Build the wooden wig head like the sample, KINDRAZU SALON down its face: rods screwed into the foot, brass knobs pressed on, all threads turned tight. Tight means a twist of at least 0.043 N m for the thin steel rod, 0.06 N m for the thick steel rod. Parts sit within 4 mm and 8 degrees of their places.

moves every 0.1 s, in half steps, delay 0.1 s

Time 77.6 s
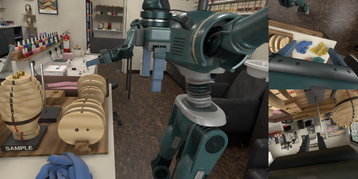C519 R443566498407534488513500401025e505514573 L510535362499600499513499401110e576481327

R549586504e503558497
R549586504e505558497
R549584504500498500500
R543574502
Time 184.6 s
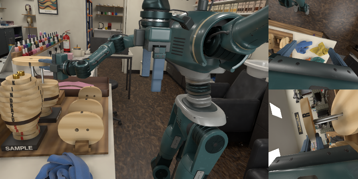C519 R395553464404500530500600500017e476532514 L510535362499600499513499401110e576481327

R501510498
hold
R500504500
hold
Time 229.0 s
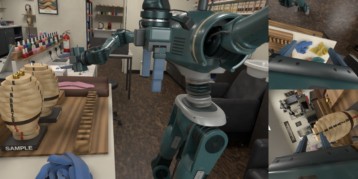C519 R414555486411529535520594474042e482527541 L510535362499600499513499401110e576481327

R543516647456548487500
R545518645458548485500
R545518645458548485500
R544516640459546486500
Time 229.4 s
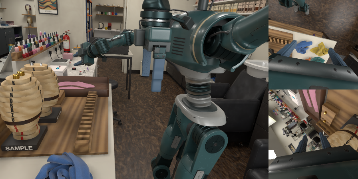C519 R423558516430551550515579441042e494527560 L510535362499600499513499401110e576481327

R546516638456546487500e576480577
R546516638456546487500e581470574
R544514637458546485500
R544514634458546485500
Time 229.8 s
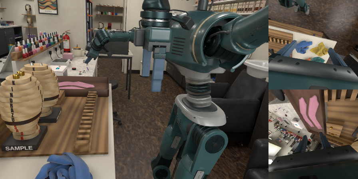C519 R432562545453573550498556417042e510523576 L510535362499600499513500401110e576481327

R545514632458546485500
R545514632458546485500
R544514631458546485500
R543514628456546487500
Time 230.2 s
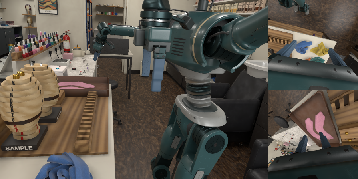C519 R441564574477590536473530408042e524518583 L510535362499600499513499401110e576481327

R542512624459544486500
R540510617461542488500
R532508601467536490500
R527506583474530491500
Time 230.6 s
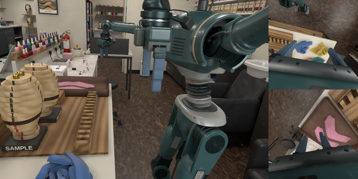C519 R450567599495599512446507416042e527517584 L510535362499600499513499401110e576481327

R517504557482520493500
R510504535488512495500
R504502517
hold
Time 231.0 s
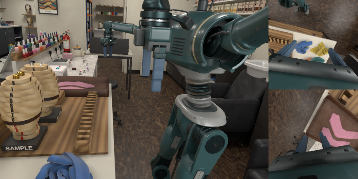C519 R453568610500600499436499423042e522518582 L510535362499600499513499401110e576481327

hold
B500499501
B499497506
B498493515
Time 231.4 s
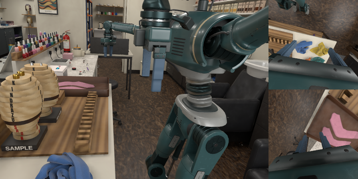C519 R452568610500600500436500423042e522518583 L510535362499600499513499401110e577481327

B497488526
B497482537
B496477547
B495473555
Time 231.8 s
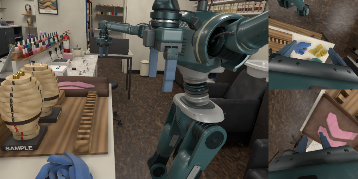C519 R440568605500600500443500418042e510518584 L518535363499600499522500402110e590481336

B494470563
B494467569
B494464575
B494462579
